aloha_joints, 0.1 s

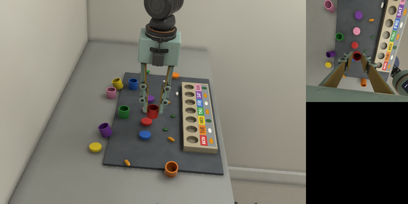R joints -6 31 121 0 27 62, 663 68 117, 2 0 -100, -83 -55 -2, 36. Torso joints 145. Base. Camera 103 904 766, 47 -70 -54, -80 -59 7
[-0.106, 0.534, 2.117, 0.003, 0.470, 1.089, 0.20, 0.145, 0.000, 0.000, 0.000]

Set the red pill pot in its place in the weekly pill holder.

[-0.098, 0.497, 2.225, 0.001, 0.422, 1.083, 0.16, 0.145, 0.000, 0.000, 0.000]
